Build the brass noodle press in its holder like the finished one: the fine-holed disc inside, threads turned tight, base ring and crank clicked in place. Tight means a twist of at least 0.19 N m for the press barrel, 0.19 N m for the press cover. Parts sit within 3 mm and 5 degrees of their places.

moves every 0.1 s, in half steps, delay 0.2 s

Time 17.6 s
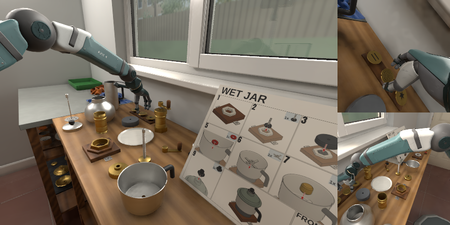C522 R468583463500600500551500586058t515511624i523583626m506583625e416494366

hold
hold
Rt500505500i500495500m500495500
hold
Rt500505500i500495500m500495500
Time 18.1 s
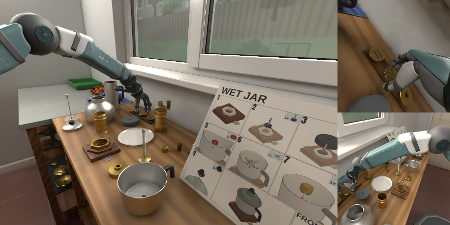C522 R468585463500600500551500586056t515511624i523582626m506583625e417496367

Rt500504500i500495500m500495500
Rt500504500
Rt500502500i500499500m500499500
hold
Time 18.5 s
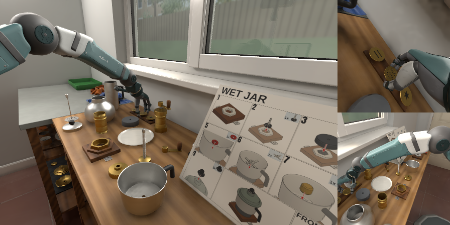C522 R468585463500600500551500586046t515516624i523577626m506577625e417496367

hold
R498476489t500503500i500498500m500498500
R493452474
R482446446500502500500
R475454422500504500500
